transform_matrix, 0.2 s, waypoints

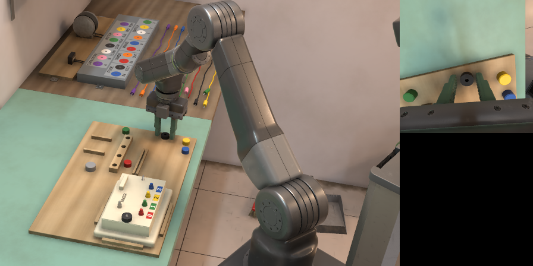R 614 -214 27, 0 1 -100, -93 -37 0, 35. Base. Camera -423 990 1107, 50 -66 -56, -76 -64 8
matrix: 0.371 -0.929 -0.004 0.614 -0.929 -0.371 0.006 -0.214 -0.007 0.001 -1.000 0.027; gripper: 0.035
base: 0.000 0.000 0.000

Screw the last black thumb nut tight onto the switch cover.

matrix: 0.370 -0.929 -0.002 0.614 -0.929 -0.370 0.005 -0.214 -0.005 0.001 -1.000 0.027; gripper: 0.000
